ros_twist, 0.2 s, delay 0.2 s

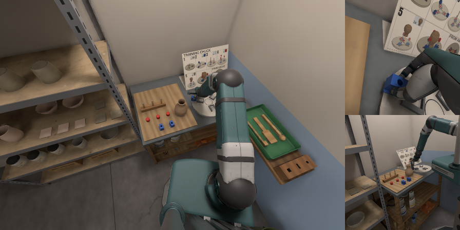R 703 123 54, 1 17 -99, 100 -7 0, 9, tips 16 30 124, 16 63 126, 7 45 63. Camera 8 185 869, 52 9 -85, 17 -99 0

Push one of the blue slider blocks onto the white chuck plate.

twist: {linear: {x: -0.002, y: -0.020, z: -0.004}, angular: {x: 0.26, y: -0.05, z: -0.32}}
gripper: {position: 0.000}
thumb: {thumb_x: 0.000, thumb_y: 0.000, thumb_z: 0.000}
index: {index_x: 0.000, index_y: 0.000, index_z: 0.000}
middle: {middle_x: 0.000, middle_y: 0.000, middle_z: 0.000}
